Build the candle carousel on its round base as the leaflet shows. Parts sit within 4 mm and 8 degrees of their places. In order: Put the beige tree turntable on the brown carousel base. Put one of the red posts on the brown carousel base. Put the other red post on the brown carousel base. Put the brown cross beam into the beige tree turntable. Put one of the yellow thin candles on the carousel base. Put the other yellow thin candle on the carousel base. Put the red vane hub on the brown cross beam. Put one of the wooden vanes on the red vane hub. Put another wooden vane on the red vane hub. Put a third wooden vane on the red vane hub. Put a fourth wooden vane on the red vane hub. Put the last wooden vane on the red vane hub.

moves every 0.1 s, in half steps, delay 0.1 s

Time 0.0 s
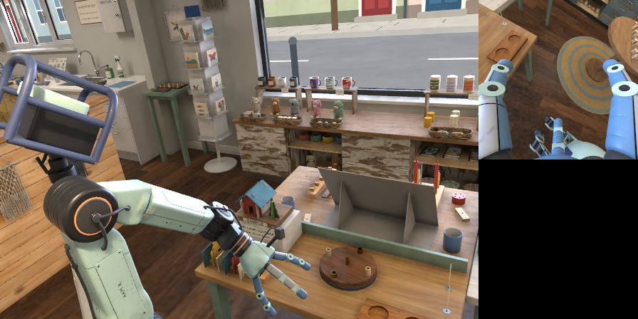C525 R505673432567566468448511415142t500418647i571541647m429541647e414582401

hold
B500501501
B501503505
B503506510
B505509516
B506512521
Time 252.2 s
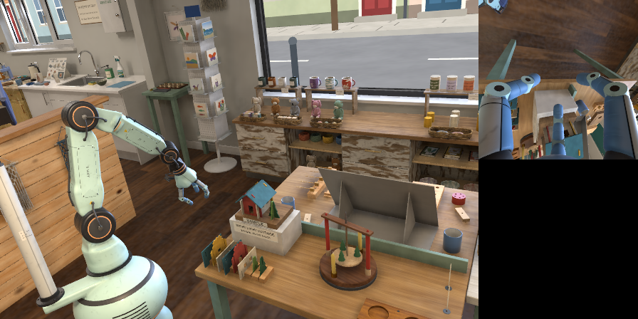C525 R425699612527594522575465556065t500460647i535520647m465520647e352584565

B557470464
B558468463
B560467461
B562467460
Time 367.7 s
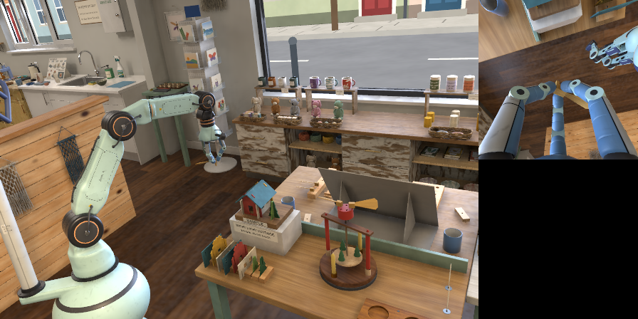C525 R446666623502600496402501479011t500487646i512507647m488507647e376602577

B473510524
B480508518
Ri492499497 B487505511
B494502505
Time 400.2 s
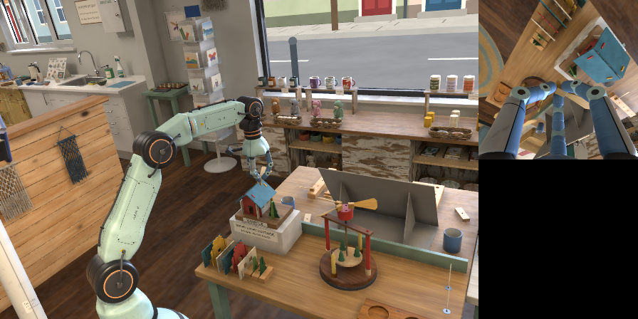C525 R493659557503600496538502592010t500488646i513507646m489506647e424601508

B443479555
B446480552
B452482546
B458485540
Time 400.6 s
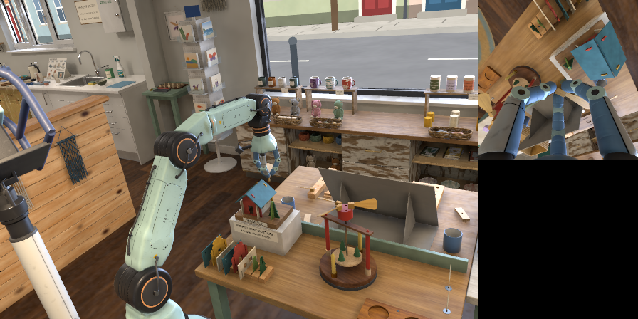C525 R500659563503600497521502598010t500488646i513507646m489506647e441601502

B464488534
B472491527
Rm507498497 B479493520
B487495513
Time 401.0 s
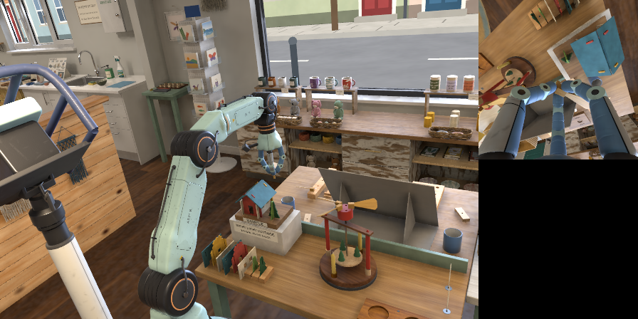C525 R506659567504600497509502600010t500488646i513507646m489506647e452601499

hold
hold
hold
hold
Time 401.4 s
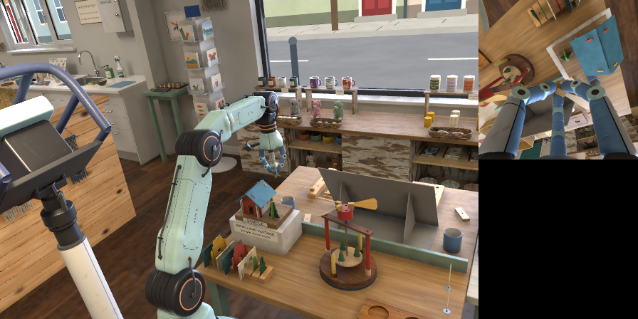C525 R506659568504600497506503600010t500488646i513507646m489506647e454601499

hold
hold
Rt501500500
hold
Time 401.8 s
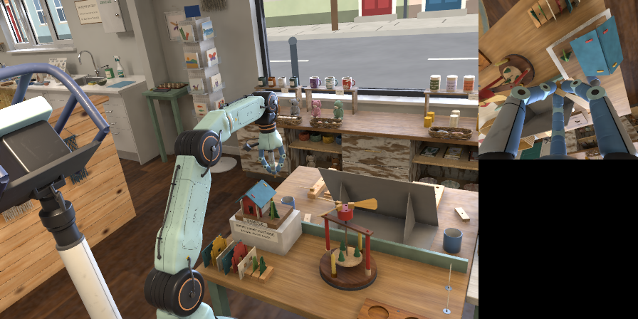C525 R506659568504600497506502600010t500488646i513507646m489506647e454601499

hold
R511498491500502500500
R524496481500504500500
R544494465500506500500
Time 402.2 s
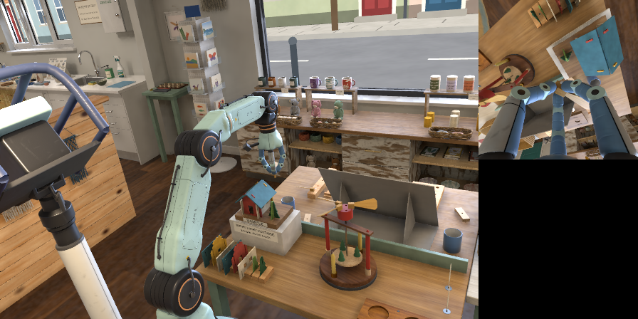C525 R507659567504600497507503600011t500487646i513507646m489506647e455601499

R560494454502510499500
R575492443502516499500
R586490433502520499500
R591494429502522499500
